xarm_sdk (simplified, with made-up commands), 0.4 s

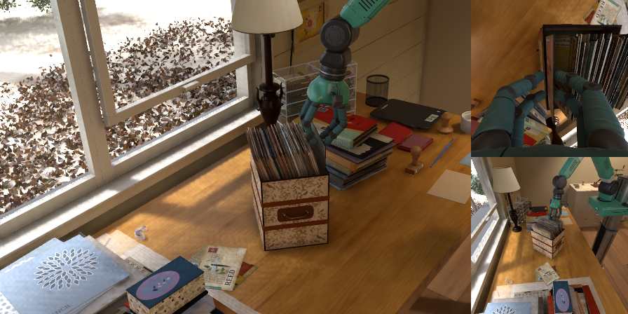R 547 210 249, 12 13 -98, 66 73 17, 14, tips 18 -15 147, 18 15 147, -18 15 147, -18 -14 147. Camera -115 1196 851, 61 -63 -48, -75 -66 -7
arm.set_servo_cartesian([547.1, 209.6, 248.6, 170.0, 0.2, 137.7])
arm.set_gripper_position(94)
arm.move_thumb(18.4, -14.7, 146.8)
arm.move_index(18.4, 15.2, 146.5)
arm.move_middle(-18.4, 15.1, 146.9)
arm.move_ring(-18.4, -13.9, 147.0)

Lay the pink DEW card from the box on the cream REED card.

arm.set_servo_cartesian([550.1, 213.0, 249.1, 169.9, 0.2, 137.8])
arm.set_gripper_position(0)
arm.move_thumb(18.4, -7.1, 146.8)
arm.move_index(18.4, 7.6, 146.6)
arm.move_middle(-18.4, 6.3, 147.0)
arm.move_ring(-18.4, -4.7, 147.1)
